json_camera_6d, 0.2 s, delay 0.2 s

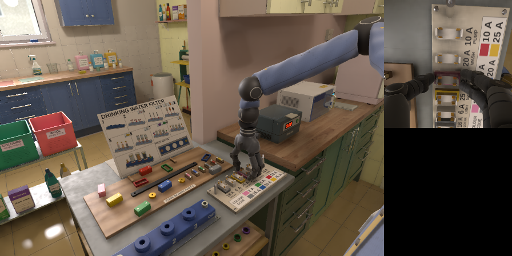R 226 184 972, 4 91 41, 62 30 -73, 53, tips 0 -40 177, 15 36 178, -15 36 178. Base. Camera 596, -4 -91 -41
{"arm": {"position": [0.226, 0.184, 0.972], "rotation": [0.785, -0.283, 0.551, 0.618, 0.296, -0.728], "gripper": 0.053, "thumb": [0.000, -0.040, 0.177], "index": [0.015, 0.036, 0.178], "middle": [-0.015, 0.036, 0.178]}, "base": [0.000, 0.000, 0.000]}

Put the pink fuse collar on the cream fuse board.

{"arm": {"position": [0.225, 0.166, 0.966], "rotation": [0.784, -0.283, 0.553, 0.620, 0.295, -0.727], "gripper": 0.062, "thumb": [0.000, -0.044, 0.177], "index": [0.015, 0.040, 0.178], "middle": [-0.015, 0.040, 0.178]}, "base": [0.000, 0.000, 0.000]}
